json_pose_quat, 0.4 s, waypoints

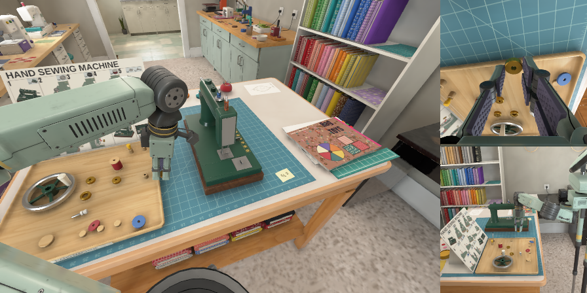R 599 35 83, 6 22 -97, -99 13 -3, 24. Base. Head -17 43. Camera 235 -24 481, 70 -22 -68, -30 -96 0
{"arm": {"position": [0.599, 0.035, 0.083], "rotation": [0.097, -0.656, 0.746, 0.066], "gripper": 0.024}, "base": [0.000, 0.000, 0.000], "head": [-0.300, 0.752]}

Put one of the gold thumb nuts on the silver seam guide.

{"arm": {"position": [0.560, -0.108, 0.102], "rotation": [0.121, -0.681, 0.722, 0.001], "gripper": 0.021}}
